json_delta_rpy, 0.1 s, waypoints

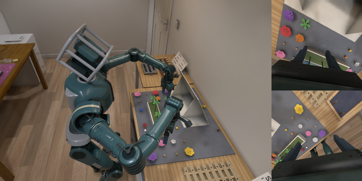R 432 -278 246, 0 0 -100, -50 -87 0, 110. L 546 128 148, 0 0 -100, 23 -97 0, 61. Base. Camera 174 -807 1000, 12 76 -64, 99 -14 2

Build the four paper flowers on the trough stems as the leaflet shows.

{"right": {"position": {"x": -1.1, "y": 0.7, "z": -0.6}}, "left": {"position": {"x": 39.8, "y": 66.3, "z": -63.9}, "rotation": {"roll": 0.0, "pitch": -0.4, "yaw": -10.6}}, "base": {"forward": 0.2, "left": -0.1, "turn_left": 0.0}}
